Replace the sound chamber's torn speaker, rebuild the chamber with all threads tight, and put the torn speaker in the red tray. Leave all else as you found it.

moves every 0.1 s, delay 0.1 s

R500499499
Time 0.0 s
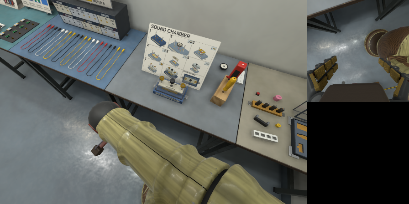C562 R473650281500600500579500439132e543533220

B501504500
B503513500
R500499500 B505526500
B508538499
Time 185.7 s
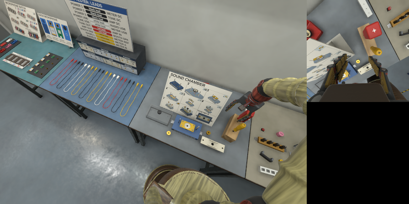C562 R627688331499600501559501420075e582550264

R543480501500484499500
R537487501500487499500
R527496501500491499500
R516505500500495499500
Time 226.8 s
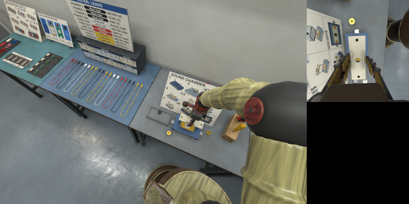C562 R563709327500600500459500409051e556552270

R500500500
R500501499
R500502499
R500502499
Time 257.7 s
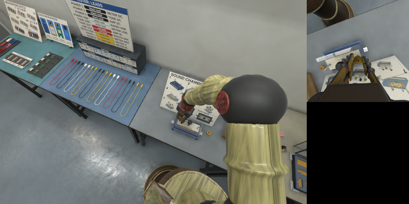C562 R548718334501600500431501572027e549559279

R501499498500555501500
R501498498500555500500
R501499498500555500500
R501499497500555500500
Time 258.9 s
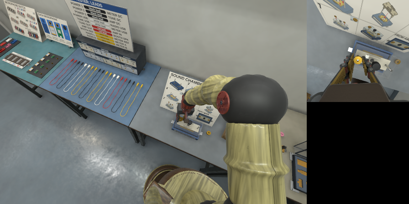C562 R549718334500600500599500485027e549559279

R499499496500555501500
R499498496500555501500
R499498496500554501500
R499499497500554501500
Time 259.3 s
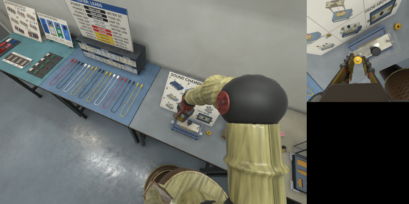C562 R548718334500600500556500417027e548559279

R498499497500555501500
R498499497500555501500
R498499497500555501500
R498499498501555500500
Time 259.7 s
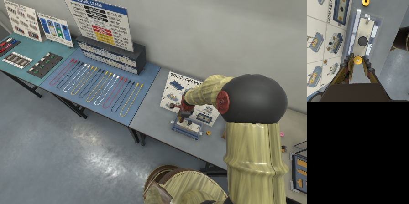C562 R548718334500600500477500403027e548559279

R498499498501554500500
R498498498500554501500
R499498499500555501500
R499498499500541500500
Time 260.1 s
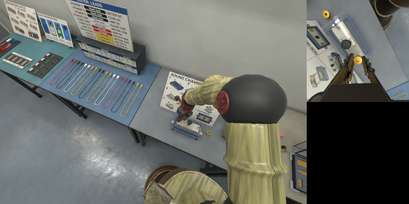C562 R548718334501600500413500451027e548559279

R499498499500518500500
hold
hold
R499498499501500501510
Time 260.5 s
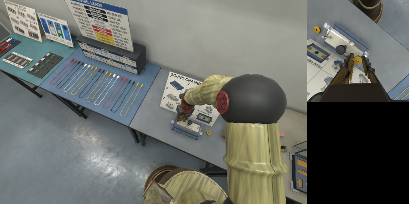C562 R548718334501600499403501476027e548559279

hold
hold
R499498499500499500500
hold
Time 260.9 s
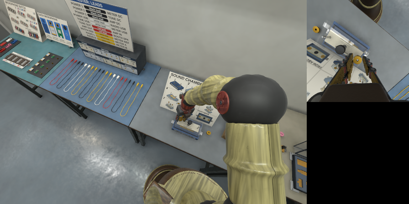C562 R548718334500600500403500476036e548559279

hold
R501498498500495500500
R501498498500475500500
R500498499500455500500
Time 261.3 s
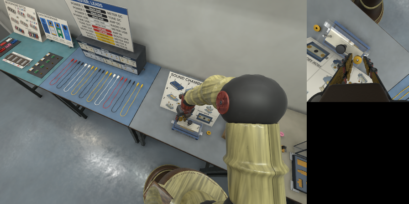C562 R548718334500600500405500468037e548559279

R500499499500446500500
R500499499500445500500
R500498498500446500500
R500498498500446500500
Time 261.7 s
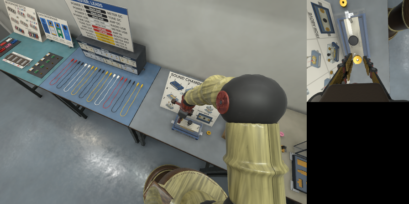C562 R548718334500600500457500410037e549559279

R501498498500445500500
R501498499500445500500
R500498499500445500500
R500499499500445500500
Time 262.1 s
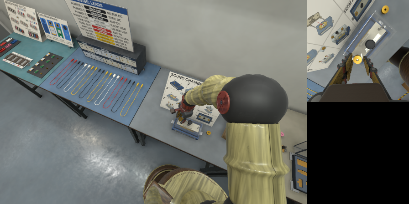C562 R549718334500600500537500407037e549559279

R500499499500446500500
R500498499500446500500
R500498498500445500500
R500498498500445500500
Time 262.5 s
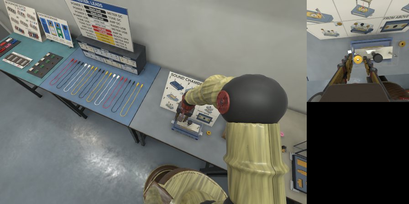C562 R548718334500600500593500465037e549559279

R501498498500445500500
R501498499500445500500
R500499499501446500500
R500499499501446500500
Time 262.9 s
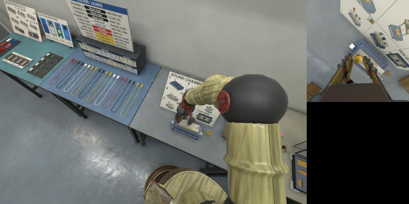C562 R549718334499600499589501545037e549559279

R500498498500445499500
R500498499500445499500
R500498499500445500500
R500498499500445500500
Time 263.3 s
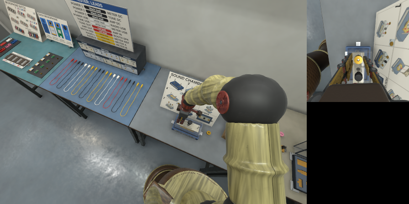C562 R548718334500600500527500596037e549559279

R500498499500446500500
R500499498500446500500
R500499498500445500500
R500498499500445500500
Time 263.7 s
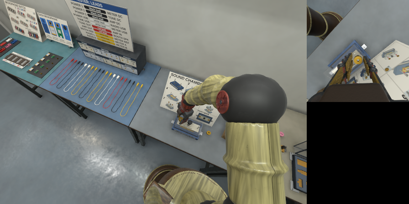C562 R548718334500600499447501585037e549559279

R500498499500446500500
R500498499500451500500
R500498498500470500500
hold
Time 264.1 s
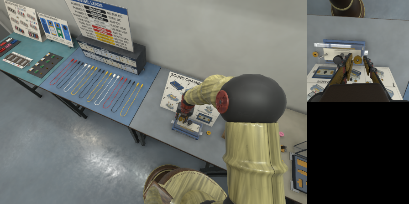C562 R548718334501600499404501526037e548559280

hold
R501499499501500500486
hold
hold
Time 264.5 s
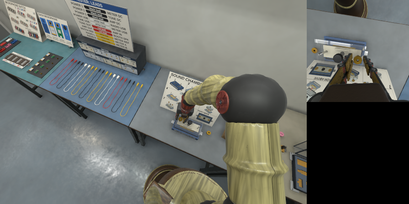C562 R549718334501600500403501523037e548559279

hold
hold
hold
hold
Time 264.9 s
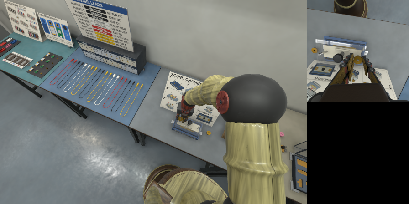C562 R549718334501600500403501523028e549559279

hold
R500498498500501500494
R500498498500515500500
R500498498500536500500
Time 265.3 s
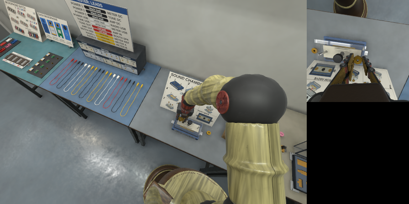C562 R548718334501600500404500526027e549559279

R500498498500550501500
R500498498500554501500
R500498498500555500500
R500498498500555500500
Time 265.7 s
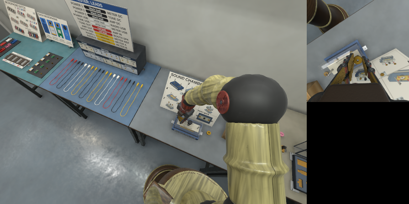C562 R548718334500600500446500584027e549559279

R501498497500555501500
R501498497500555501500
R500498497500555500500
R500498497499554500500
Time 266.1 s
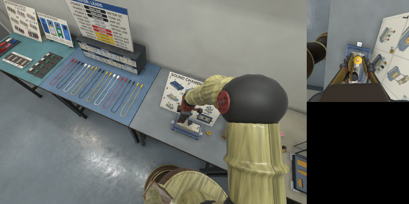C562 R549718334500600500526500596027e549559279

R500498497499554500500
R500498497500555501500
R500498497500555501500
R499498497500555500500
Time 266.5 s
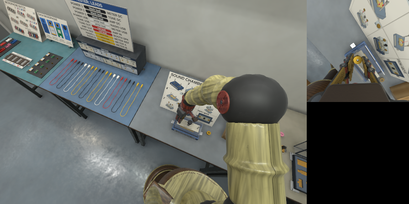C562 R549718334500600500589500546027e549559279

R499498497499555500500
R499498497500554501500
R499498497500554501500
R499498497500555501500
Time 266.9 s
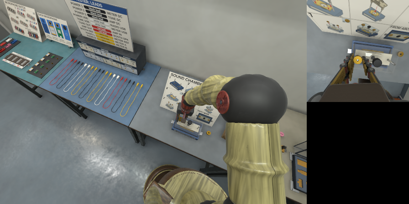C562 R548718334500600501594500466027e548559279

R499498498500555501500
R499498498500555501500
R499498498500555501500
R499498498500554501500
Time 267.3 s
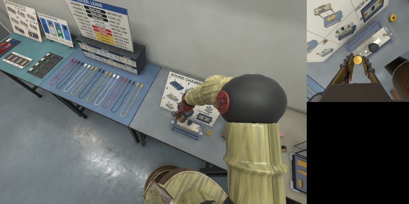C562 R548718334500600500539500408027e548559279

R499498498500554500500
R500498498500555500500
R500498498500555501500
R500498498501555500500
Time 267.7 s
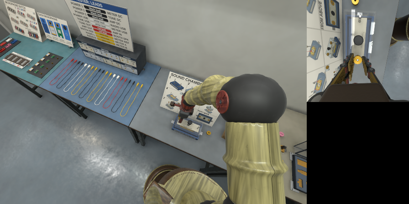C562 R549719334500600500458500409027e548559279

R500498498500555500500
R500498498500554500500
R500498498500540500500
R500498498500518500500
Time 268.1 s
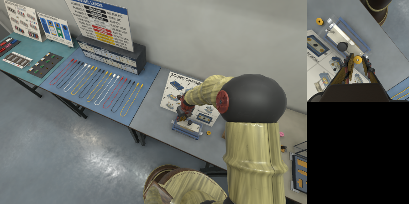C562 R549719334500600500406500466027e549559279

hold
hold
R501498498500500500510
hold
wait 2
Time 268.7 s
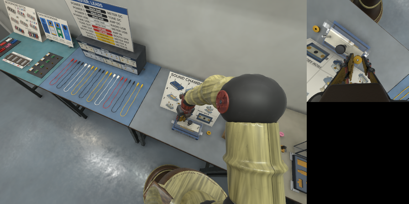C562 R549719334500600500403500475027e549559279

hold
hold
R499498499500494500500
R499498499500474500500
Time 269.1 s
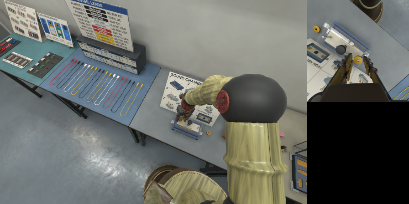C562 R549719334500600500403500474037e549559280

R500498499500455500500
R501498499500447500500
R500498498500445500500
R500498498500445500500
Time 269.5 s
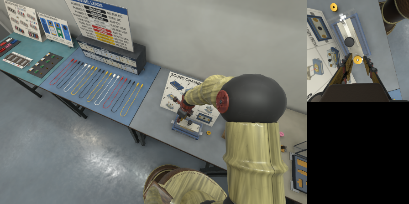C562 R549718334500600500440500420037e549559280

R500498499500445500500
R500499499500446500500
R500499499500446500500
R501498498500445500500
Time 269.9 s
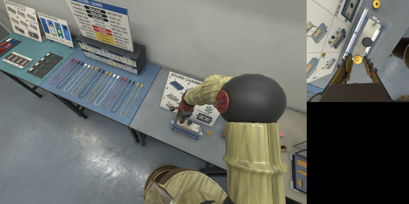C562 R548719334500600500518500402037e549559280

R501498498500445500500
R500498498500445500500
R500498499500445500500
R500498499500446500500
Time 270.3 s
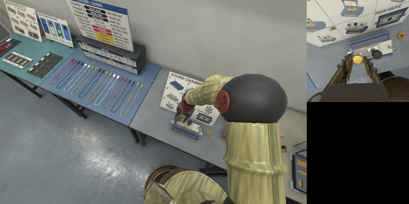C562 R548718334500600500585500448037e549559280

R500499499500446500500
R500499498500445500500
R500498498500445500500
R500498499500446500500
